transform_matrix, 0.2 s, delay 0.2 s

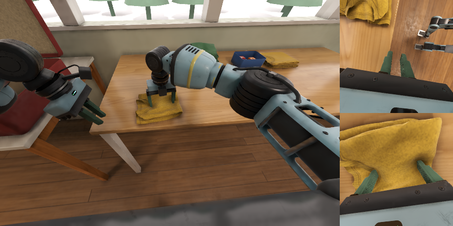R 615 -4 24, 0 0 -100, 15 -99 0, 98. L 469 207 112, 0 -34 -94, -100 1 0, 20. Base. Head -5 50. Camera 219 -7 413, 64 -6 -77, -9 -100 0
right matrix: 0.988 0.152 0.000 0.615 0.152 -0.988 0.001 -0.004 0.000 -0.001 -1.000 0.024; gripper: 0.098
left matrix: -0.004 -1.000 -0.003 0.469 -0.939 0.005 -0.344 0.207 0.344 0.001 -0.939 0.112; gripper: 0.020
base: 0.000 0.000 0.000
head: -0.089 0.874

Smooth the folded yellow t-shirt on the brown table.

right matrix: 0.957 0.291 -0.002 0.624 0.291 -0.957 0.001 -0.004 -0.002 -0.001 -1.000 0.024; gripper: 0.101
left matrix: -0.004 -1.000 -0.003 0.469 -0.939 0.005 -0.345 0.207 0.345 0.002 -0.939 0.112
